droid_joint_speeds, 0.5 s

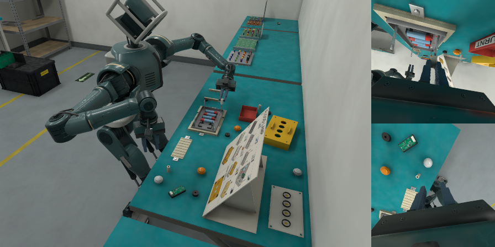R joints 116 100 -102 134 -83 102 -93, 272 -383 154, 1 0 -100, -79 -62 -1, 36. L joints 87 67 -107 97 -25 53 -95, 441 198 95, 2 -88 -48, 100 1 1, 12. Torso joints 336. Base. Camera 644 -1100 826, -25 78 -57, 95 32 2

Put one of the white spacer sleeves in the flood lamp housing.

[0.00, 0.00, 0.00, 0.00, 0.00, 0.00, 0.00, 0.68, -0.05, -0.02, 0.00, -0.03, 0.01, -0.02, -0.05, 1.00, 0.000, 0.000, 0.000, 0.000]
